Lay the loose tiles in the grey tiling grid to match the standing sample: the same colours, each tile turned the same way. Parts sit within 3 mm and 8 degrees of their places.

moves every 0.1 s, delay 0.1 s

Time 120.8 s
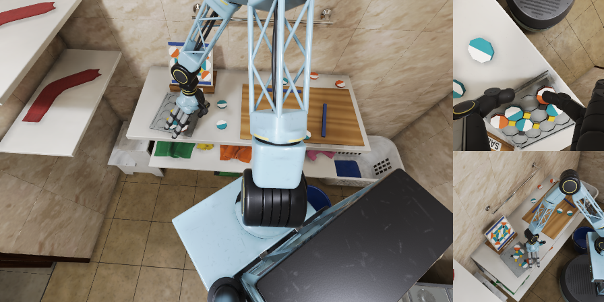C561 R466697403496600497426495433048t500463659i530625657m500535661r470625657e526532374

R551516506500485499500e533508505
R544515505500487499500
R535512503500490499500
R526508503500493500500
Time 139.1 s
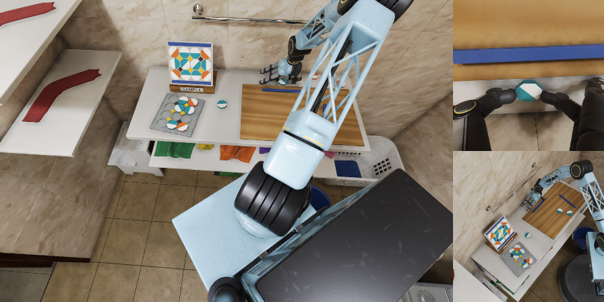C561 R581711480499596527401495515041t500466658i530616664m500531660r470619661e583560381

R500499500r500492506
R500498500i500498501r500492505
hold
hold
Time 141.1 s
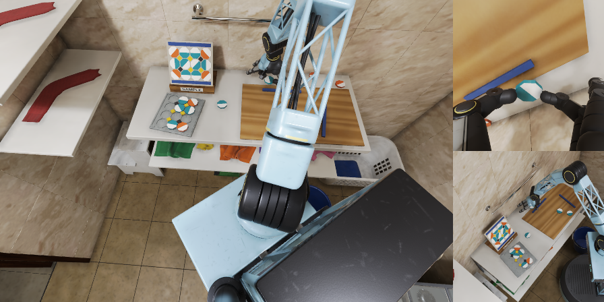C561 R557698469512596524423494564041t500467658i530617664m500532660r470616664e551541380

R460495482500526499500i500501499e459492499
R458497482500527500500r500501499e454495500
R456499481499528500500e452497500
R452500480499530500500e451500500
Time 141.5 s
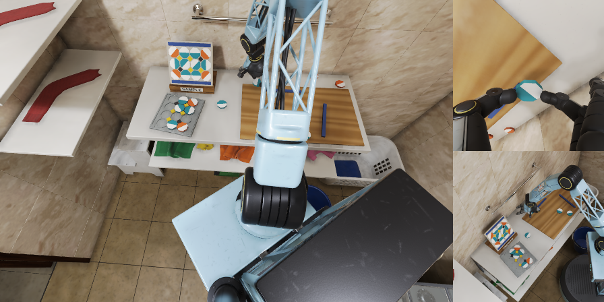C561 R540696462520596518452494588041t500467658i530617663m500532660r470617663e534537379

R448500478499533499500e451501499
R442500475499536499500e452503498
R439500474499539500500
R438500473500540500500
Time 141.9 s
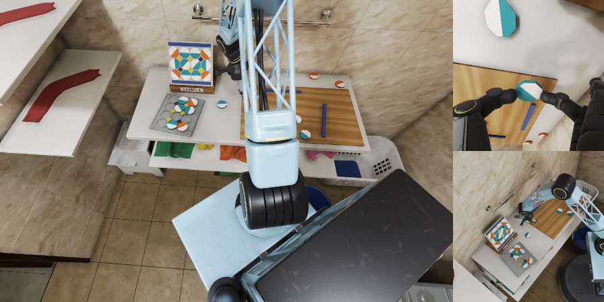C561 R519696452526596506497494600041t500467658i530618663m500532660r470618662e514538379

R438500473500541500500
R438501472499541500500
R438500473499540501500
R439500473499540501500e474506495
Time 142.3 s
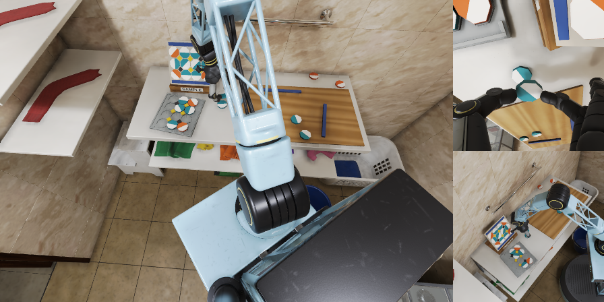C561 R494696441525596491553494584041t500467658i530618663m500532660r470618662e496540376

R439501473499540501500e476506495
R439505473500541501500e476507495
R439509473500541501500
R442512473500539501500
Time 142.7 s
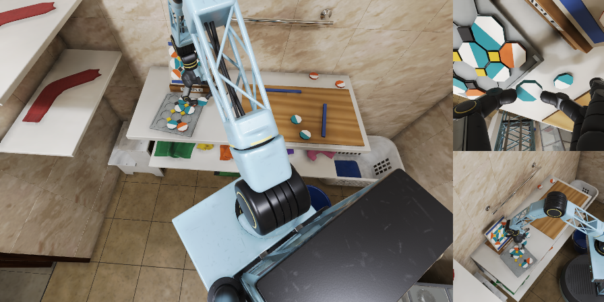C561 R468697429515597479591495541041t500467658i530618663m500532660r470618662e484542373

R447514476500535501500
R456514480500529501500
R467511485500522501500
R478507491500515501500
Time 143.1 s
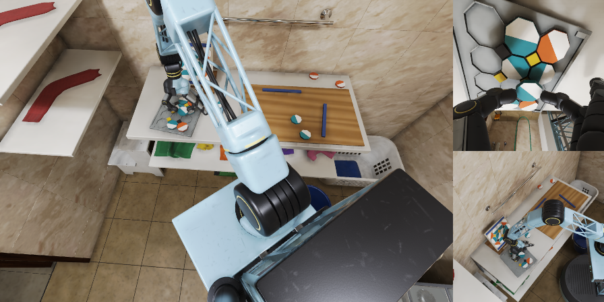C561 R446702419503597474600495492041t500467658i530618663m500532660r470618662e474545371

R488504495500509501500
R495503498500504501500
hold
R500500500500500501500
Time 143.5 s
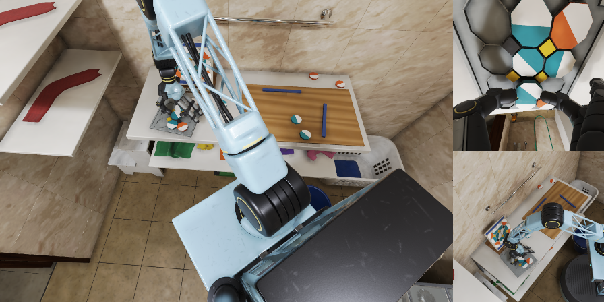C561 R439705416499597474597495476041t500467658i530618663m500532660r470618662e471546370

hold
hold
hold
hold
hold
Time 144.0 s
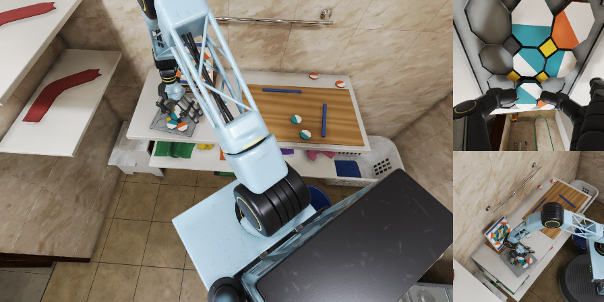C561 R439705416498597474597496476041t500467658i530618663m500532660r470618662e471546370

R500500501
R499501501
R499502501
R498503501
R499503501
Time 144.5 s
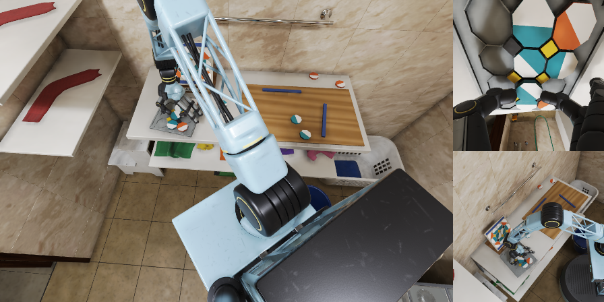C561 R439705416498597474597496476041t500467658i530618663m500532660r470618662e471547370

R499504500
R500504500
R500503500
R500502500
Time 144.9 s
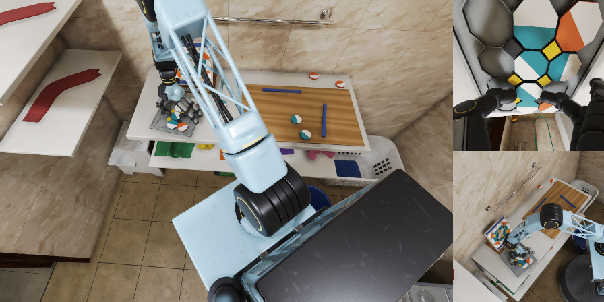C561 R438707416498597474597496477041t500467658i530618663m500532660r470618662e470548371

R500501500
hold
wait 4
R500501500t500501500m500499500
Rt500501500m500499500
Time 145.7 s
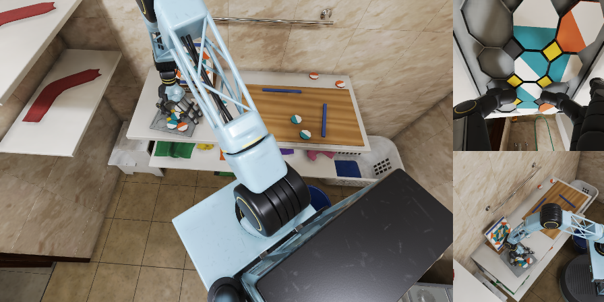C561 R438707416498597474597496476041t500467658i530618663m500532660r470618662e470549371

R500499500t500499500m500501500
R500496500
R501493500t500498500m500502500
R501490500500499500500i500503498m500501500r500503498
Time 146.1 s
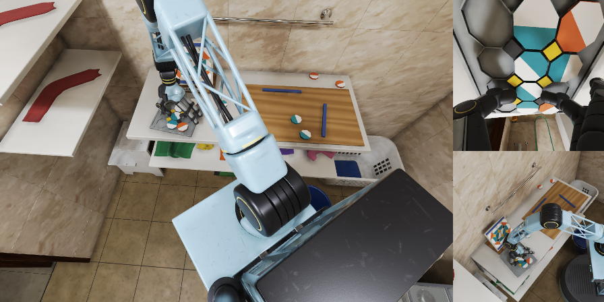C561 R438707416498597474597496476042t500467658i530618663m500532660r470618662e470548371

R504486501501497500500t500496501i500505496m500503501r500505496
R509483503501495500500i500505496r500505496
R519481507502490499500e513486495
R529482511503485499500i500502498r500502498
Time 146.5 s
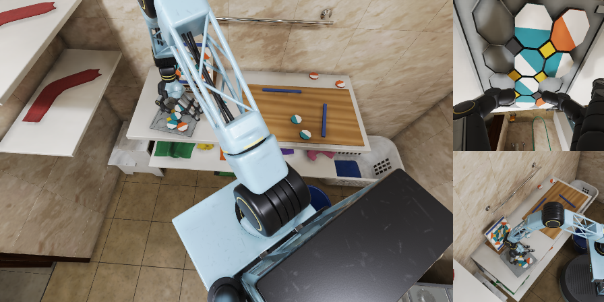C561 R440702417499597475598496480048t500464658i530622659m500535661r470622659e472544369

R541488515505479500500i500501499
R549493519507475500500r500501499
R554499520507473501500
R555503520507472501500
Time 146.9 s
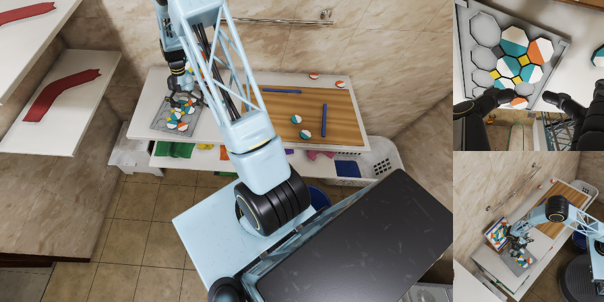C561 R456696423505598483600497508050t500463659i530624657m500535661r470624657e480539368

R556509520507472502500
R554513520507473503500
R550515518506475503500e538501516
R544514516505478503500e538502516
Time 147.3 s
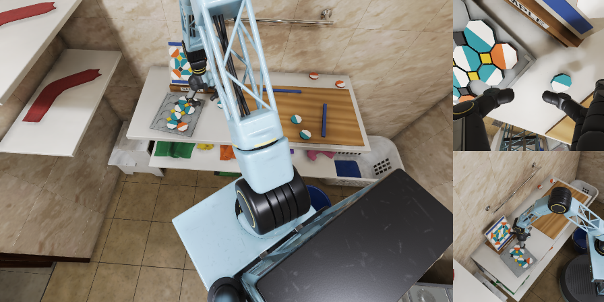C561 R478699432506600495589497546050t500462659i530624657m500535661r470624657e493536372

R534511512504483502500e532503512
R525508509503488502500e524503509
R514506505502493501500
R508503503501497501500
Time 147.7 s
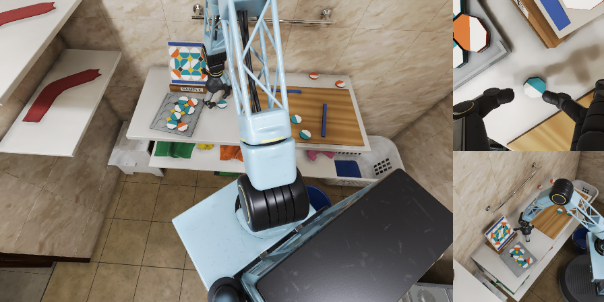C561 R493704437503600501574497568050t500462659i530624657m500535661r470624657e507537377

hold
hold
hold
hold
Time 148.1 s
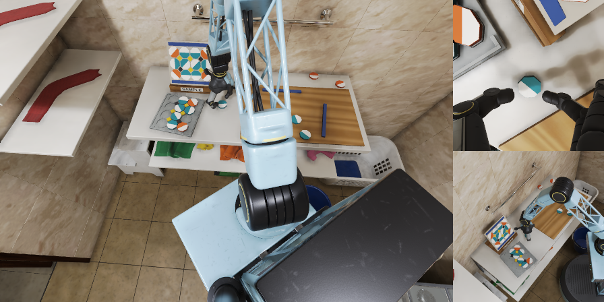C561 R495705438502600502572497570050t500462659i530624657m500535661r470624657e509538378

hold
R501503500500497500500
R501505501500495500500
R501508502500494500500
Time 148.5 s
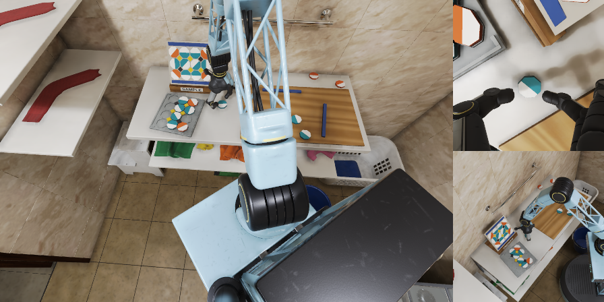C561 R495706438502600502571497571050t500462659i530624657m500535661r470624657e509538378

R501509501500494500500
R501510500501495500500
R501508501t500502499m500498499
R500506501t500505499m500495499
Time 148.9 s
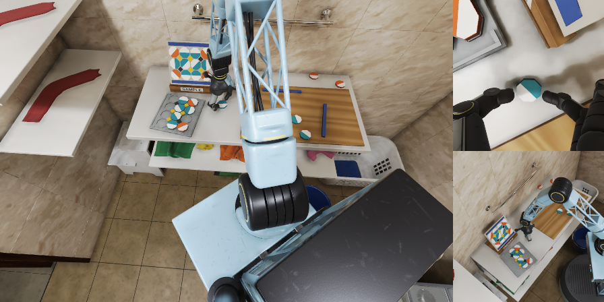C561 R496709439502600503565496576050t500462659i530624657m500535661r470624657e510540380

hold
R500501499
R500500499t500497501
Rt500499500i500498502m500496498r500498502
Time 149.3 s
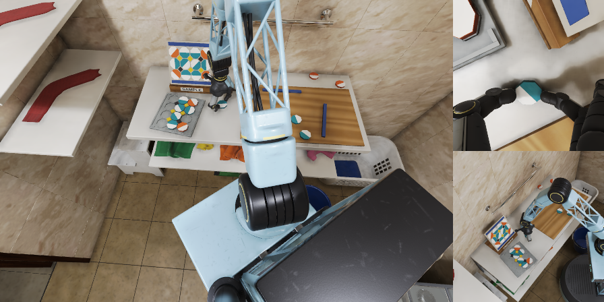C561 R496711439502600503564496576042t500466658i530624657m500532661r470624657e510541381

Ri500494505m500495498r500493506
Rt500501499i500493506r500493506
Ri500493506r500492506
Ri500493505r500492506
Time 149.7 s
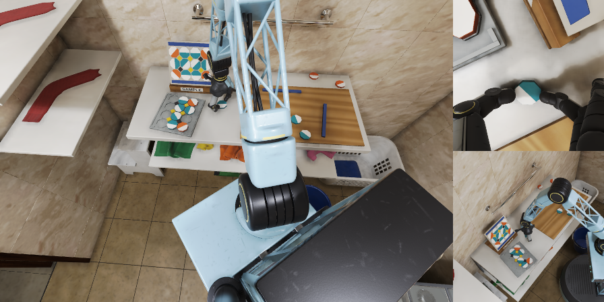C561 R496711439502600503564496576042t500465658i530620661m500530660r470619662e509541381

R500499500i500495504r500492506
R500498500r500492505
R500498500i500497502r500495503
Ri500499500r500497502
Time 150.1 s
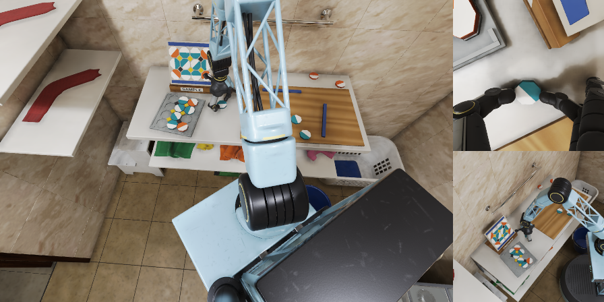C561 R496711439502600503564496576041t500465658i530614666m500529660r470610668e510541381

R500499500i500501499r500498501
Ri500498501
Ri500495503
hold
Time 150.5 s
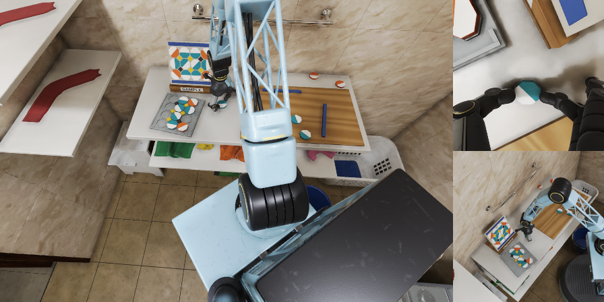C561 R496710439502600503564496576041t500465658i530612667m500529660r470606671e510541381

R500498500m500499500r500502499
R500496499500499500500t500500499i500501499r500504498
R500492495500497500500i500503498r500505497
R499489490500494500500i500505497r500505497
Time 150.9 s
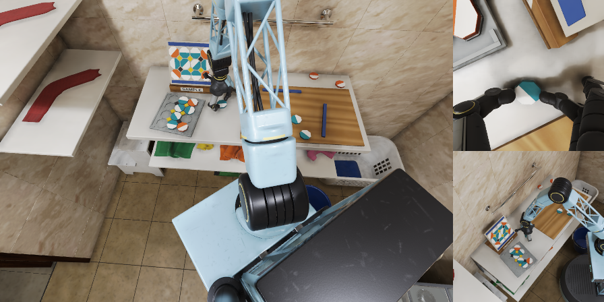C561 R496710439502600503564496577042t500465658i530608670m500529660r470608670e510540380

R497485480500488500500i500505497r500505497
R495483470500482500500t500502501i500504497m500498500r500505497
R500500501500501500500t500503501i500512490m500499501r500512490
Rt500506500m500496500
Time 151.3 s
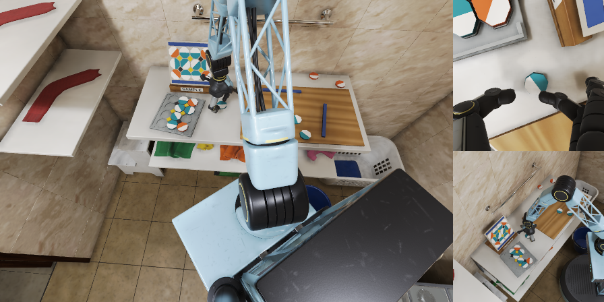C561 R494704431502600504551496586040t500465657i530613666m500528660r470614666e511534375

Rt500506500i500509493m500495500
Rt500505500m500495500
Rt500504500m500495500
Rt500503500m500495500
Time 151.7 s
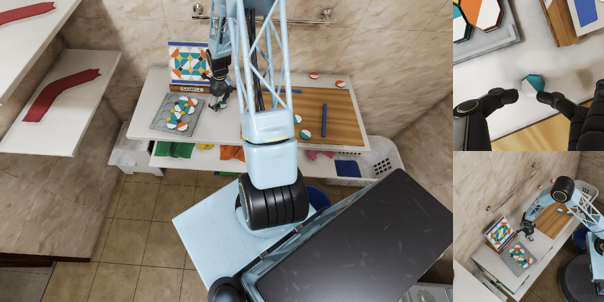C561 R495706435502600504558496582030t500471658i530625656m500524660r470624657e510536378

Rt500504500m500495500
Rt500504500m500495500
R500500500t500504500m500495500
Rt500505500m500495500
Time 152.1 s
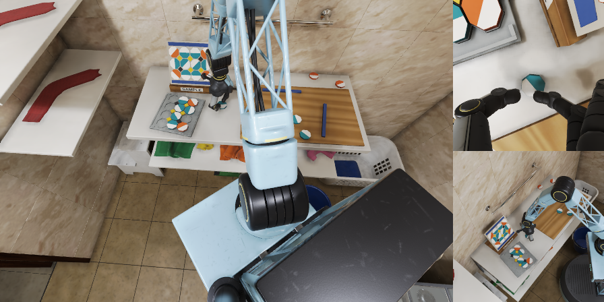C561 R495706435502600504558496581020t500475658i530625657m500518660r470624657e510536377

Rt500505499m500495500
Rt500505499m500495500
Rt500505499m500495500
Rt500504500m500495500
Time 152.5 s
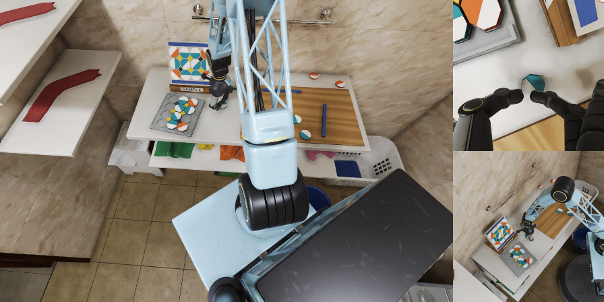C561 R495706435502600504558496581009t500480658i530625657m500512660r470624657e510537377

Rt500504500m500496500
Rm500501500
R500500501t500498500m500509500
R501500503500501500500t500494500m500512500
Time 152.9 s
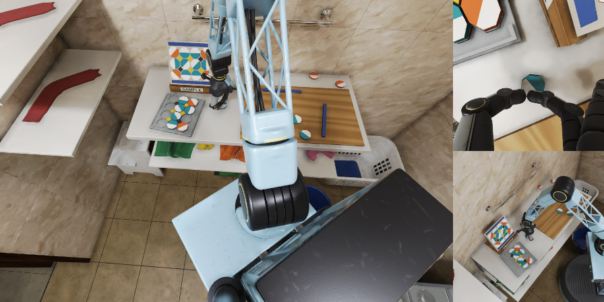C561 R495706435502600504558496581000t500484658i530625657m500508660r470624657e510537377

R501501506500503500500t500491500m500513500
R501501509500505500500t500489500m500512500
R501501508500504500500t500488501m500512500
Rt500488500m500512500
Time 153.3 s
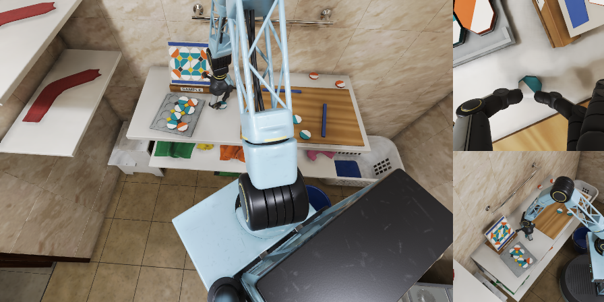C561 R495706437502600504561496579023t500476658i530625657m500522660r470624657e510538378

R500500502500501500500t500490501m500509500
hold
hold
Rt500499500
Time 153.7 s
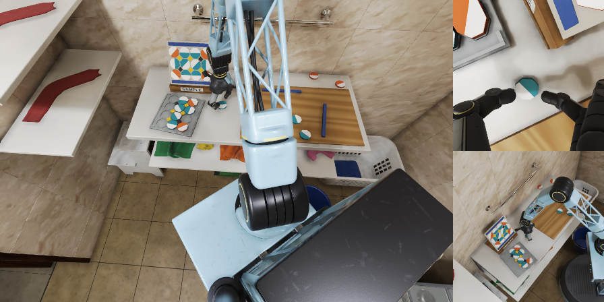C561 R495706439502600503563496578046t500464659i530625657m500534660r470624657e510538379

Rt500500499
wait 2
R501506498
R501511497
R500512498
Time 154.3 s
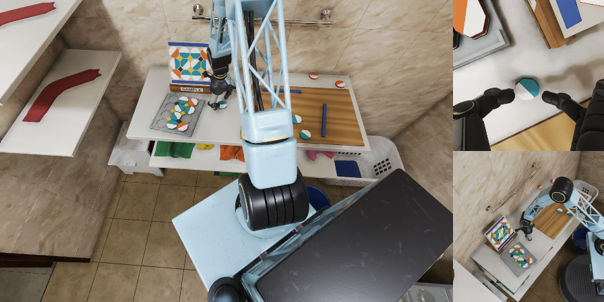C561 R496708438502600503563496578048t500464658i530625657m500534660r470624657e510538379

R500508500t500501500m500498500
R500504500t500504500m500495500
R500503500m500495500
Rt500499500m500495500
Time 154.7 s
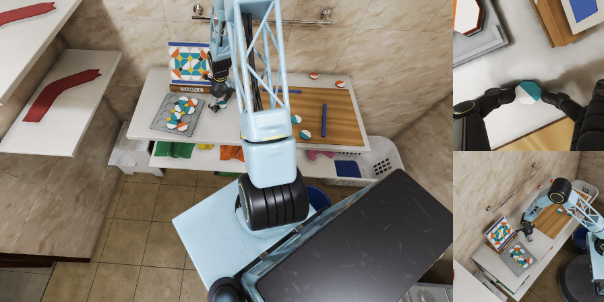C561 R496711438502600503563496578043t500465658i530625657m500532660r470624657e509541381

Rt500502500m500498500
Rt500504499i500497503m500496498r500496504
Ri500494505r500493506
Ri500492507r500493506
Ri500493506r500492506
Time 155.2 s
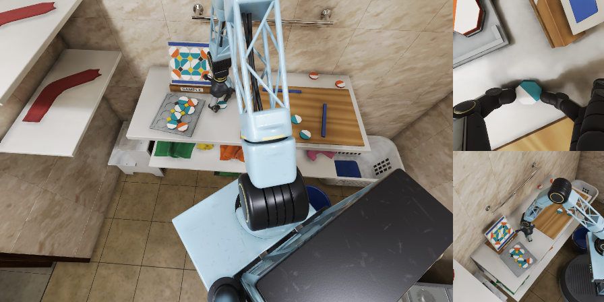C561 R496711438502600503563496578042t500466658i530621661m500531660r470620661e509541381

R500500500i500494505m500496499r500492506
Ri500497503r500492506
R500499500r500493505
R500498500
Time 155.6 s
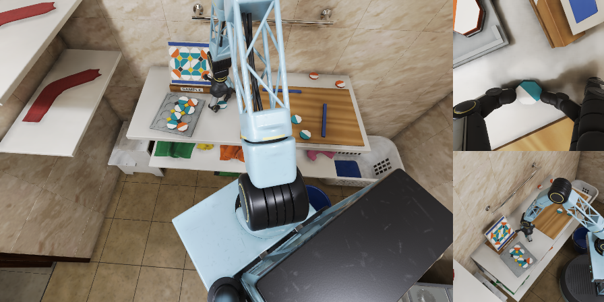C561 R496711438502600503563496578042t500466658i530614666m500531660r470611668e509541381

hold
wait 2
R500498499m500497499
R500496499t500502499i500502498r500501499
R500492495500497500500i500503497m500498499r500502498
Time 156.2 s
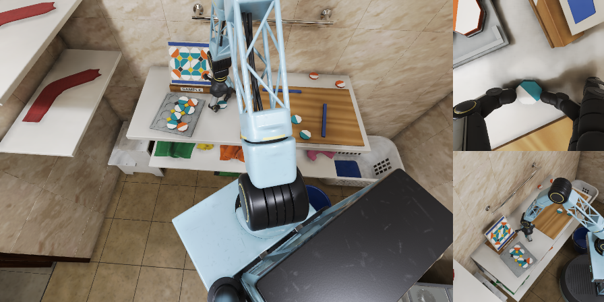C561 R496710438502600503563496578041t500467658i530613667m500531660r470608670e509540380

R499489490500494500500i500504497m500498500r500504497
R497485480500488500500i500506495r500505496
R494483470500482500500t500501500i500507494r500505497
R487480460500475500500r500505497
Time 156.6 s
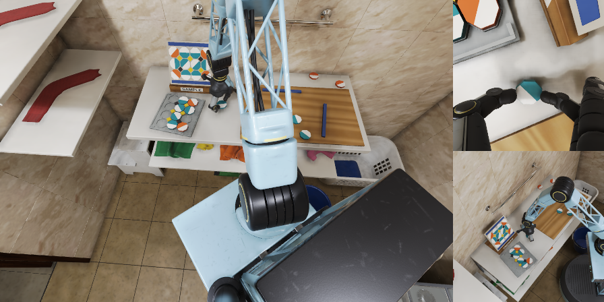C561 R495706433502600504555496583041t500467658i530614666m500532660r470611667e510536377

R478479454500470500500i500506495m500498499
R465482460500467499500r500502498
R453489472500466499500e491491487
R445500485499466500500i500506495r500502499e488504502
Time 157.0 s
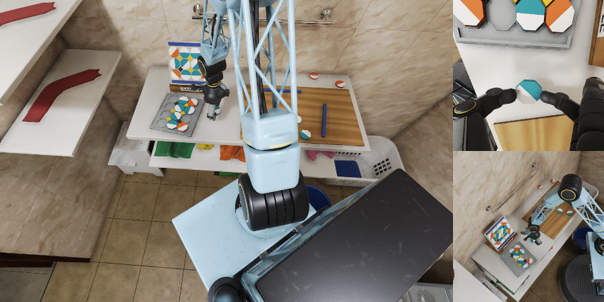C561 R486698417500600506518494598041t500467658i530615665m500531660r470616664e509526366

R445510494499467500500e484513512
R448514499499469500500
R453515502500473500500r500502498
R464511503500479501500
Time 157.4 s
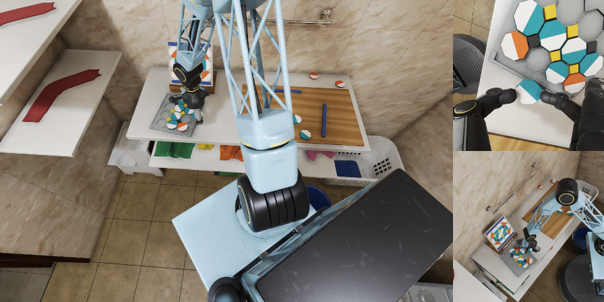C561 R464701413499600505471495595041t500467658i530617664m500531660r470618663e503530369

R474508502500485501500
R485505501500491501500
R492503501
R498502500500499501500
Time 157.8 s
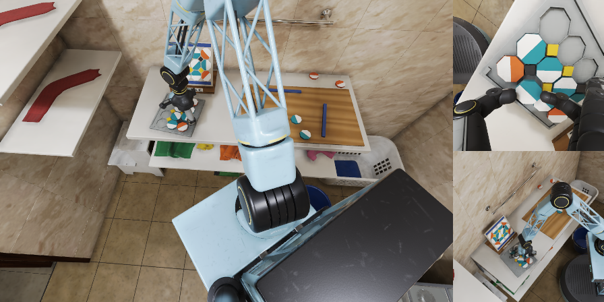C561 R452704414498600504449495586041t500467658i530617664m500531660r470617664e499536373

hold
hold
R500499500
hold
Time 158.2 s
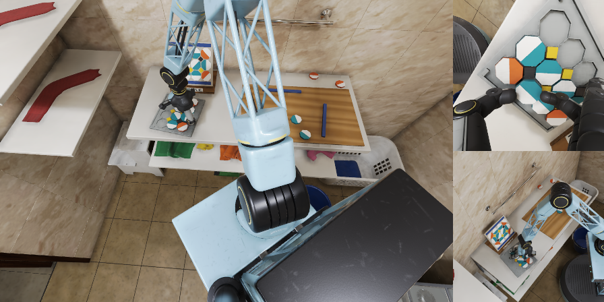C561 R451705414497600504448495585041t500467658i530617664m500531660r470617664e499536374

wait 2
R500501499
R500503499
R500504499
R500503500
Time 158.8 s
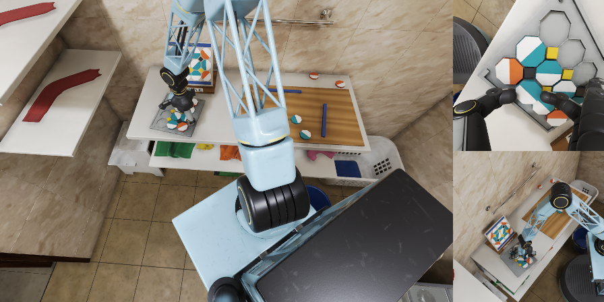C561 R451705413497600504448495585041t500467658i530617664m500531660r470617664e499536374

R500502500
R500502500
R500502500
hold
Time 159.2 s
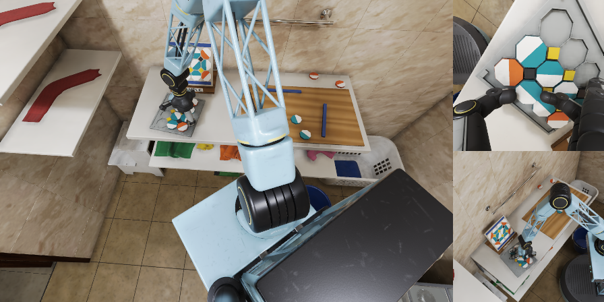C561 R451707413497600504448495585041t500467658i530617664m500531660r470617664e498537374

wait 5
R500500500t500501500i500502498m500499500r500502498
Rt500501500i500501500m500499500r500501500
Rt500499500i500501500m500501500
Rr500501499
Rt500498500i500501499m500502500
